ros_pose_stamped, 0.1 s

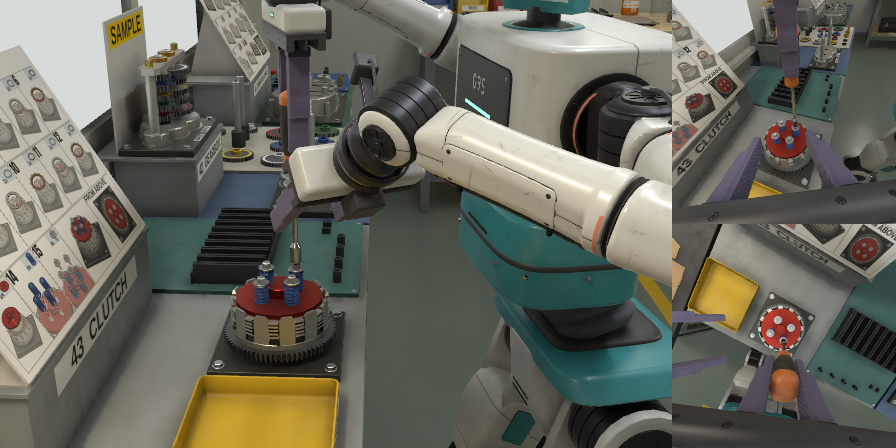R 389 11 280, 0 0 -100, 14 -99 0, 29. L 384 131 223, 22 -77 -60, -96 -28 0, 65. Base. Camera 484 970 549, -14 -92 -37, -99 15 0
right_pose: {position: {x: 0.3886, y: 0.0112, z: 0.2799}, orientation: {x: 0.997, y: 0.071, z: 0.000, w: 0.001}}
right_gripper: {position: 0.0293}
left_pose: {position: {x: 0.3840, y: 0.1306, z: 0.2234}, orientation: {x: 0.716, y: -0.538, z: 0.355, w: 0.268}}
left_gripper: {position: 0.0646}
base: {forward: 0.0000, left: 0.0000, turn_left: 0.000}

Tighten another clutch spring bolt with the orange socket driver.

right_pose: {position: {x: 0.3889, y: 0.0125, z: 0.2788}, orientation: {x: 0.998, y: 0.070, z: 0.000, w: 0.001}}
right_gripper: {position: 0.0001}
left_pose: {position: {x: 0.3840, y: 0.1307, z: 0.2232}, orientation: {x: 0.716, y: -0.538, z: 0.355, w: 0.268}}
